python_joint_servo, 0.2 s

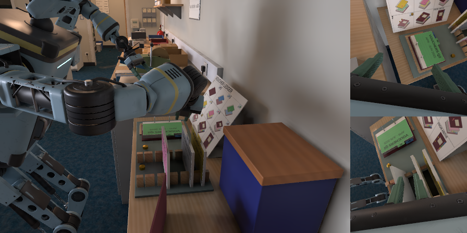R joints 114 40 -89 82 -62 67 -41, 579 -136 236, -3 59 -81, 97 -18 -16, 23. L joints 19 132 -19 128 -26 7 -45, 457 372 265, 56 -32 -76, -50 -86 0, 110. Torso joints 408. Base. Camera 445 -911 591, 13 90 -41, 99 -14 1
right.servo_j([1.994, 0.697, -1.554, 1.434, -1.086, 1.174, -0.708])
right.gripper.move(0.023)
left.servo_j([0.325, 2.311, -0.333, 2.232, -0.446, 0.123, -0.783])
left.gripper.move(0.110)
torso.move(0.408)
base.move(0.000, 0.000, 0.000)

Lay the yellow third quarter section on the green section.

right.servo_j([2.073, 0.588, -1.617, 1.265, -1.204, 1.329, -0.829])
left.servo_j([0.325, 2.310, -0.333, 2.232, -0.446, 0.125, -0.784])
